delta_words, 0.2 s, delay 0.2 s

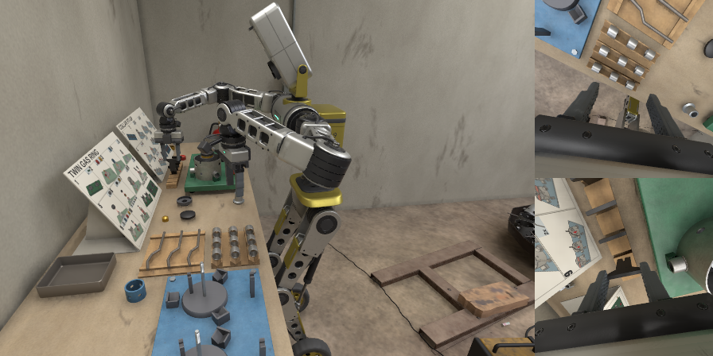R -415 454 1263, 0 100 0, 100 1 5, 47. L -90 366 783, 0 100 0, -42 0 91, 71. Base. Camera 571, 0 40 92, 100 -1 0

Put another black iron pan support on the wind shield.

R right 48 up 59 away 12 cw 27 close 10 L right 0 B500500500
